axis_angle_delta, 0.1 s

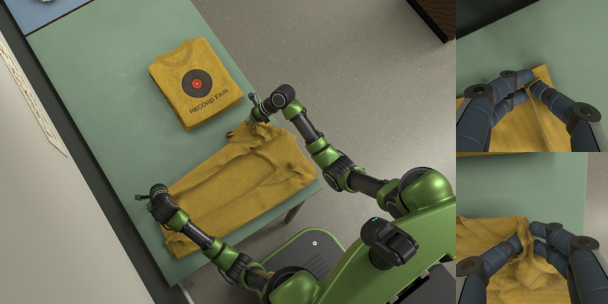R 678 -133 875, 25 0 -97, 0 -100 0, 2, tips 0 -14 146, 12 5 147, -12 4 147. L 639 389 860, 19 29 -94, 83 -55 0, 0, tips 0 5 146, 12 -7 148, -12 -8 146. Base. Camera 155 356 2715, 24 -16 -96, -59 -81 -1

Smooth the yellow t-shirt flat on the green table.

right position: 1.9 -0.1 -0.7; rotation: -0.55 0.81 0.18 0.1; gripper: 0.0; thumb: 0.0 2.6 -1.3; index: 0.0 -1.9 -1.0; middle: 0.0 -1.9 -1.0
left position: 0.3 0.0 0.0; thumb: 0.0 -2.3 -1.4; index: 0.0 2.1 -1.1; middle: 0.0 1.6 -0.8
base: 0.0 0.0 0.0
